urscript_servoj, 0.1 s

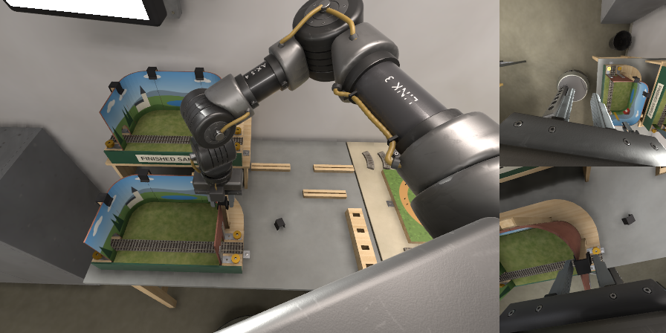R joints 96 7 -116 107 -64 -1 29, 446 -66 207, 0 0 -100, -36 -93 0, 38. L joints 164 59 -134 136 -84 39 -150, 330 401 498, 0 -1 -100, 82 -57 0, 31. Torso joints 930. Base. Head -20 52. Camera 121 -25 769, 58 -21 -79, -34 -94 0
servoj([1.6819, 0.1221, -2.0208, 1.8628, -1.1175, -0.0151, 0.5140]) # right
rq_move(168) # right
servoj([2.8595, 1.0265, -2.3470, 2.3668, -1.4587, 0.6785, -2.6218]) # left
rq_move(182) # left
set_torso([0.930])
set_base([0.000, 0.000, 0.0000])
set_head([-0.3485, 0.9069])

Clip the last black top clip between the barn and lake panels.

servoj([1.7079, 0.1274, -2.0024, 1.8824, -1.1320, 0.0067, 0.5289]) # right
servoj([2.8610, 1.0274, -2.3468, 2.3686, -1.4592, 0.6791, -2.6209]) # left
set_base([0.000, 0.000, -0.0004])
